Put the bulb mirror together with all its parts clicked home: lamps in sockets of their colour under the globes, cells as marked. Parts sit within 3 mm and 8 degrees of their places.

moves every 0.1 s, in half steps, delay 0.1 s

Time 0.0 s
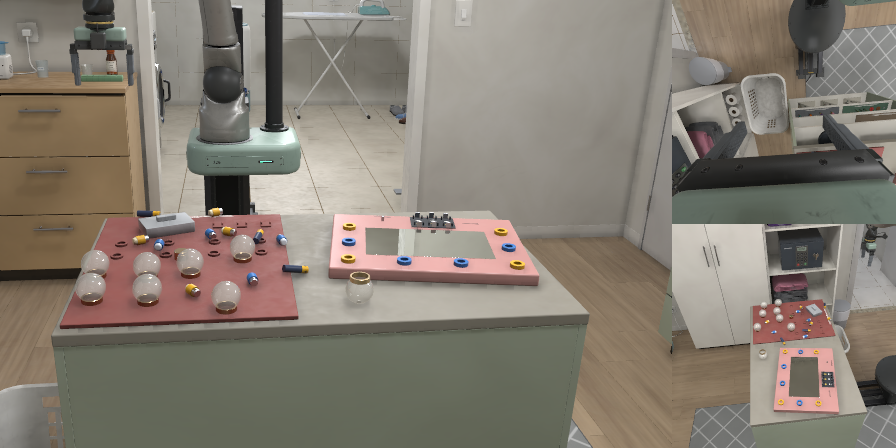C520 R369573685500600500599500513110e420493757

hold
B503500504
B510500514
B520500528
B531500542
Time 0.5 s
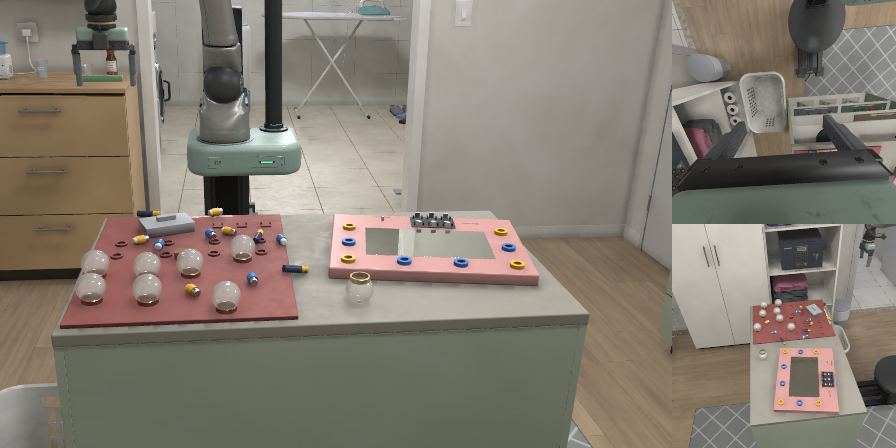C520 R374573679500600500599500517110e422493753

B539498554
B544496562
B548495568
B549492571
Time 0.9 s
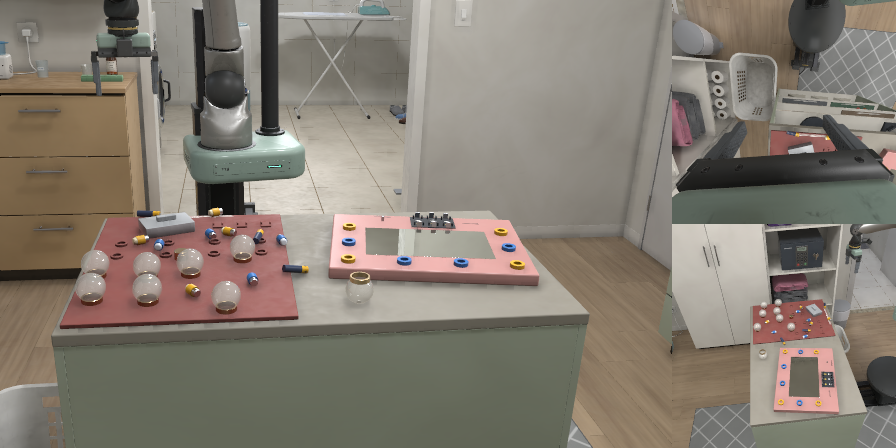C520 R396573652500600500594500535110e430493733

B547488572
B544487569
B539487563
B533486555
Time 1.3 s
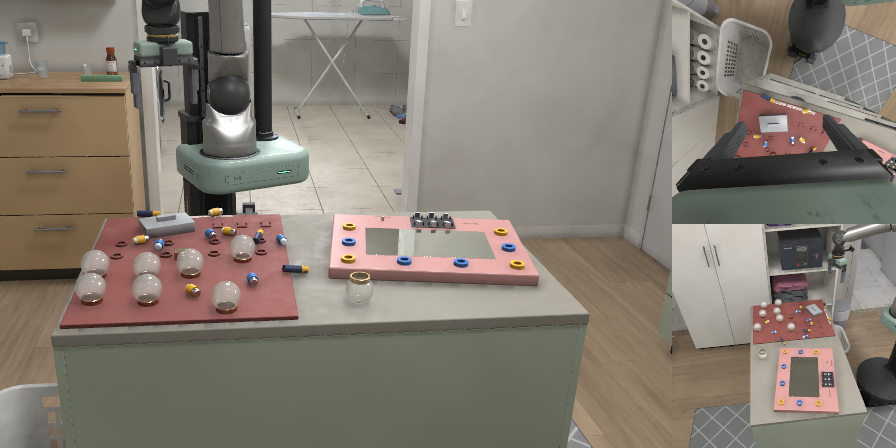C520 R423573627500600500584500554110e438493714

B525488545
B518491533
B510494519
hold
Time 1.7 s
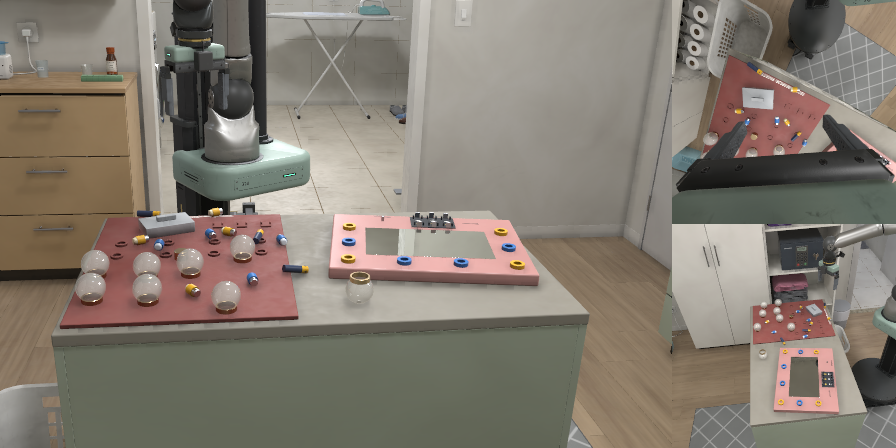C520 R437573617500600500578500563110e442493705

hold
hold
hold
hold
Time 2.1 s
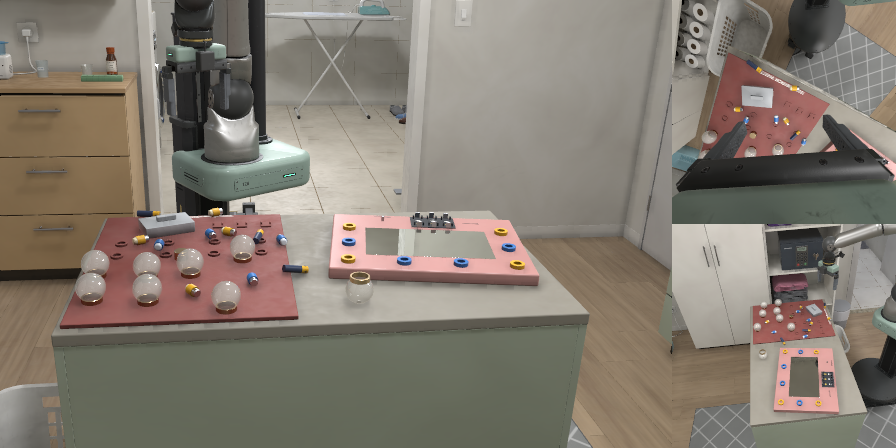C520 R436573617500600500578500563110e442493705

hold
R505500483499502499500
R513500463496504499460
R524502432493508499460
R534504409491510498460
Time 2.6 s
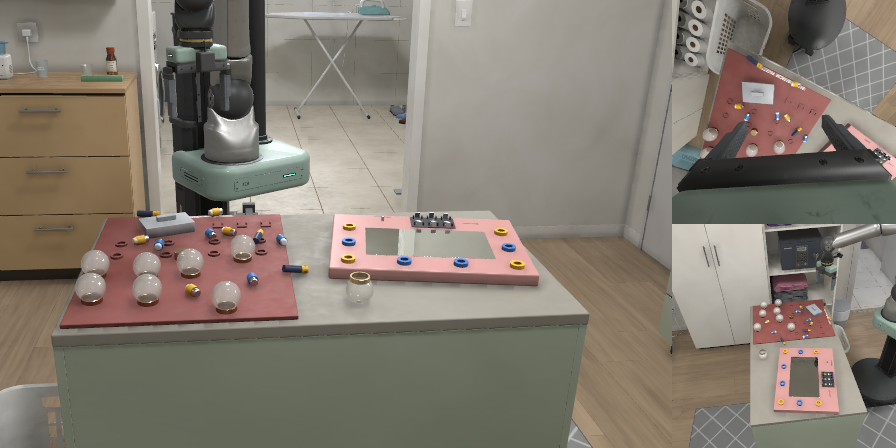C520 R438573612501600498579501561077e445494699

R541506396490512496460
R544508396488512495500
R548510397487512493500
R551512397487512493500
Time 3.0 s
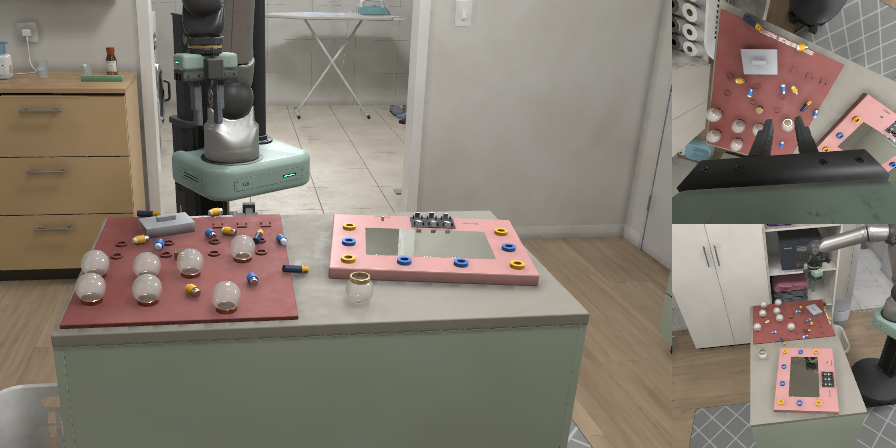C520 R448575589503599490584503554030e452502682

R550514404488512495500
R546518417490510493500
R538522435491508495500
R528524452493506496500
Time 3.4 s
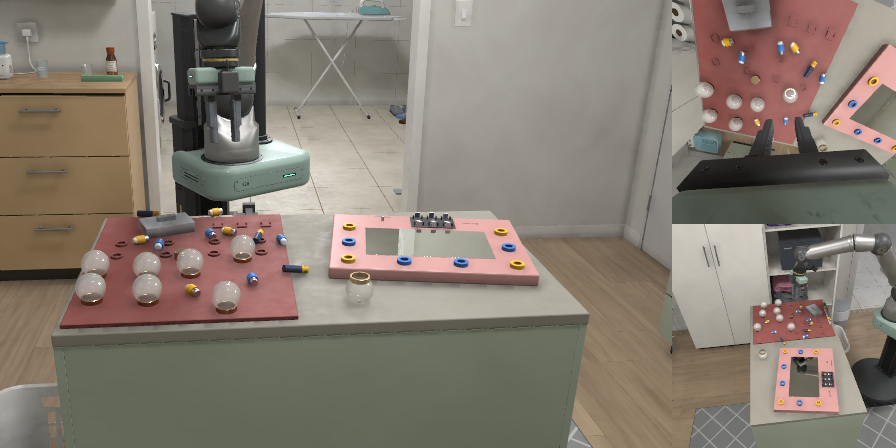C520 R458578570506598483589503546030e457511668

R519520471496504496500
R508516488
R503508497
hold
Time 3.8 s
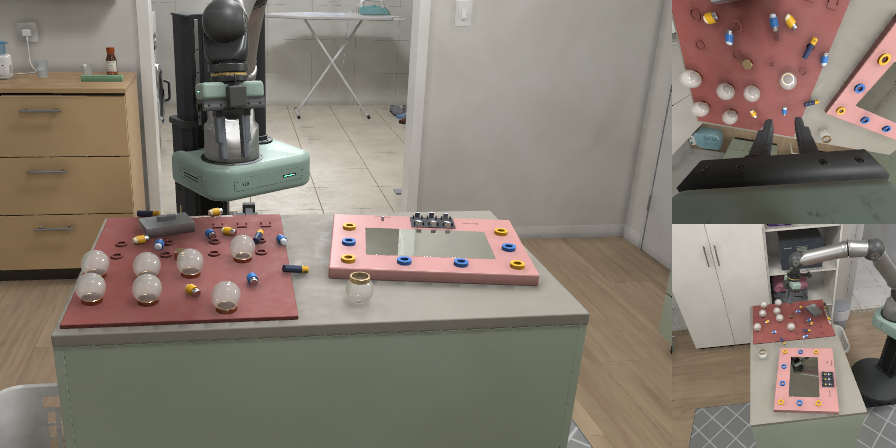C520 R461583564508598480590502544030e458513665

hold
R500500500
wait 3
R505508486496504499500
R511516467489508498500
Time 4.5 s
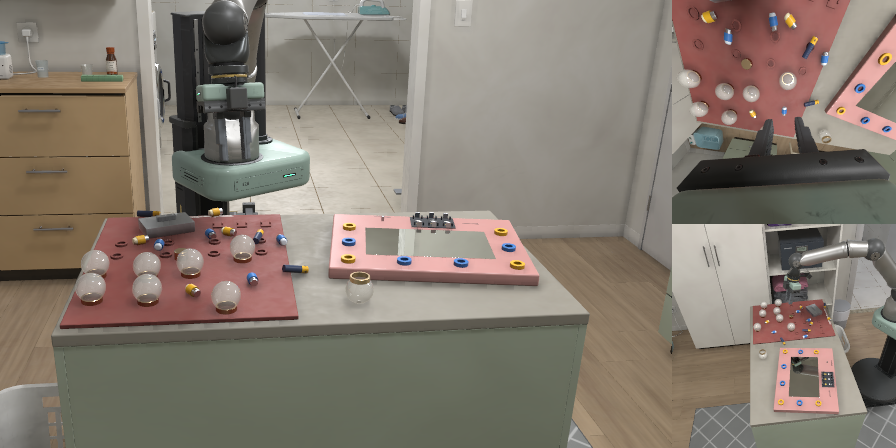C520 R462583564508598480590502544030e458514665

R523530442480514492500
R531544425473520488500
R531568425473520488500
R527582438475516488500
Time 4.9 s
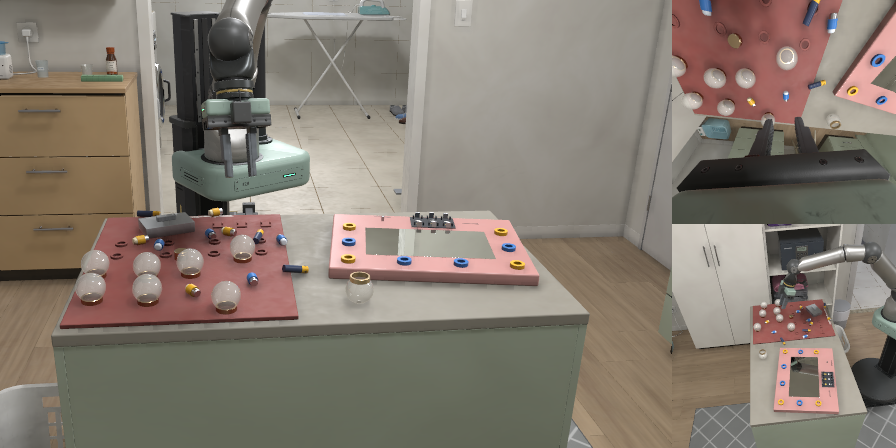C520 R467591550510592463595502532030e461520659

R518588457481510491500
R509586476488506495500
R505574488e508526480
R501560496e506522484
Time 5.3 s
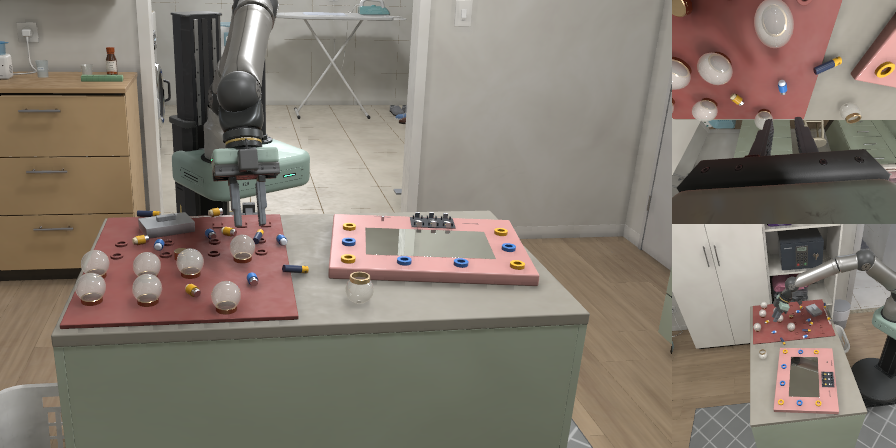C520 R471610542512587453597500525030e463526654

R501540499499500499500e502514489
R500524500
R499510501
hold
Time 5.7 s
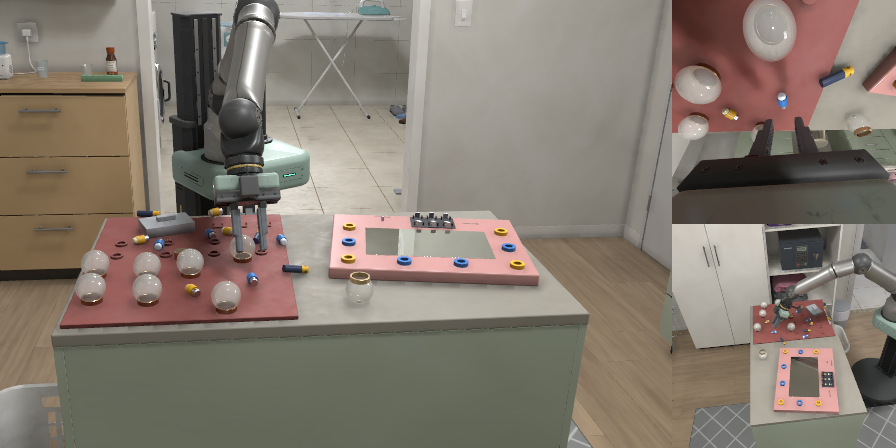C520 R471618542513587452597500525030e463529652

R500500500
hold
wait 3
R501516499500494500500
R500534497500490500500
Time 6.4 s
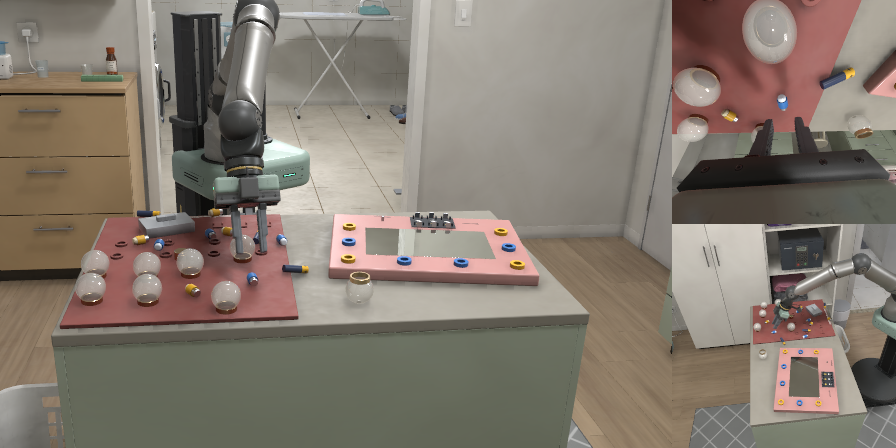C520 R471618542513587452597500526030e462529651

R500548497500492500500
R501548499
R503538500500498500500
R500524500
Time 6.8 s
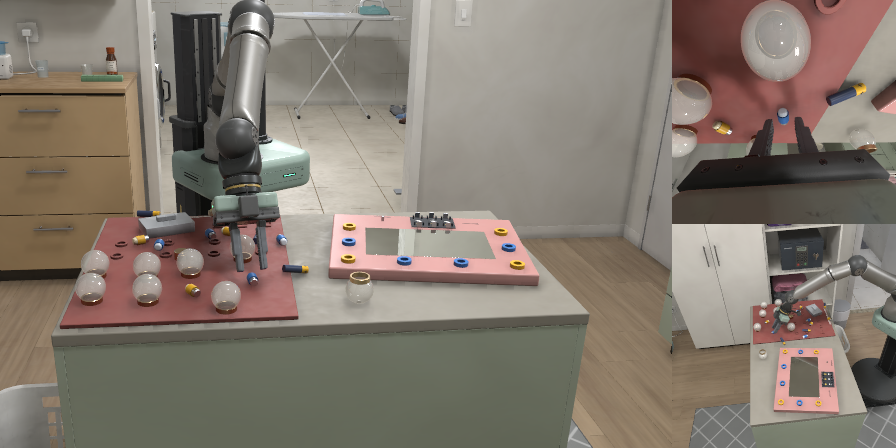C520 R471628541515587453595500531030e460533647

hold
hold
R500500500
R500500500500500500490
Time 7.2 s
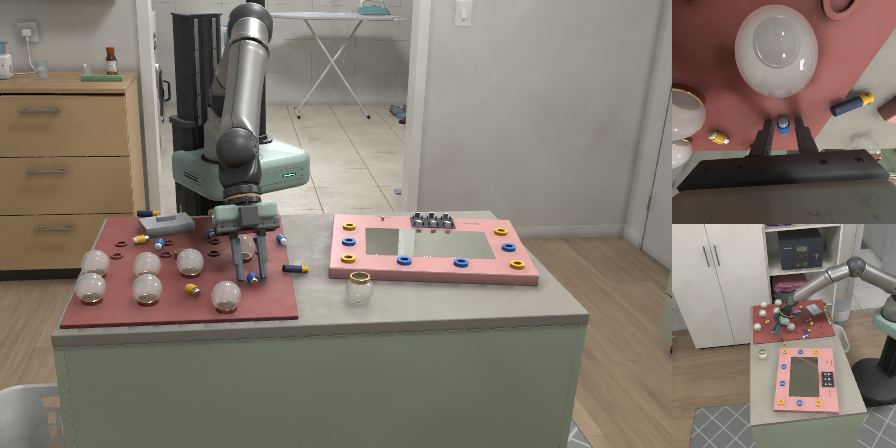C520 R471630541515587453595500531030e460534647

hold
hold
hold
R500500500500500500480
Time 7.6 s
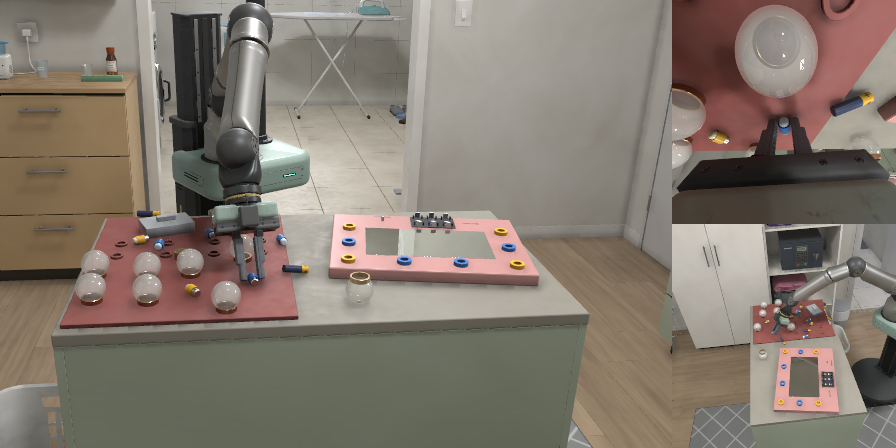C520 R471630541515587453595500531020e460534647

hold
hold
hold
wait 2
R500484500
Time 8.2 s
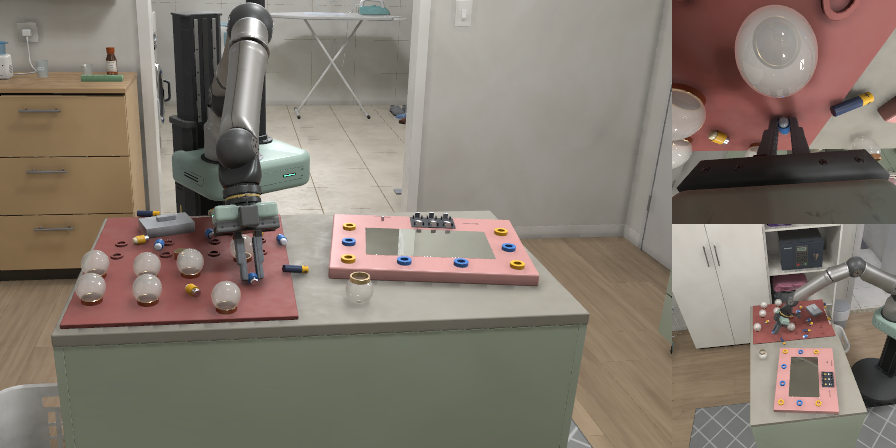C520 R471630541515587453595500531016e460534647

R506466500500502497500
R533448500504512484500
R564442499510524468500
R586450501518534457500
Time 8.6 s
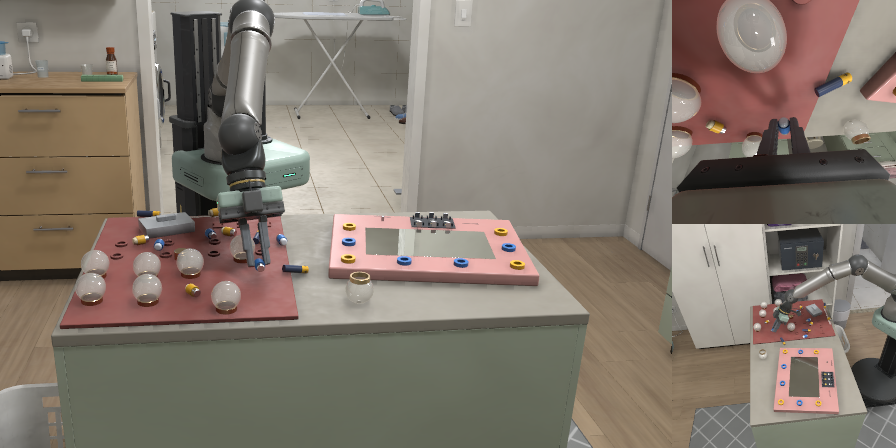C520 R478620541522586454597487521016e461531650

R599464501523538451500
R603476503528540449500
R605482507530540449500
R605484510533538452500
